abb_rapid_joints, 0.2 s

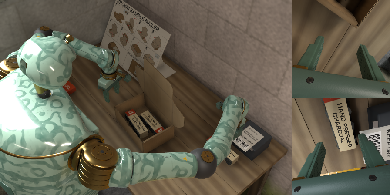R joints 74 33 -72 58 104 -103 -32, 594 -304 105, 0 0 -100, 100 -6 0, 57. L joints 77 47 -87 115 107 -104 23, 405 194 124, -4 0 -100, -98 -22 4, 57. Torso joints 344. Base. Camera -156 -729 1283, 42 52 -74, 75 -66 -4
T_ROB_R: MoveAbsJ [74.4,33.4,-71.8,58.5,103.8,-102.6,-31.7], vmax, fine, tool0;
T_ROB_R: g_MoveTo 56.6;
T_ROB_L: MoveAbsJ [76.6,47.2,-87.1,115.3,107.1,-103.7,23.4], vmax, fine, tool0;
T_ROB_L: g_MoveTo 56.7;
Set_torso [343.6];
Set_base [0.0,0.0,0.0];

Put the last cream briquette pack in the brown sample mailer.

T_ROB_R: MoveAbsJ [74.5,33.1,-71.9,57.9,103.0,-102.2,-32.0], vmax, fine, tool0;
T_ROB_L: MoveAbsJ [74.7,58.3,-86.8,120.2,104.9,-99.6,30.7], vmax, fine, tool0;
Set_base [0.0,-0.1,0.0];
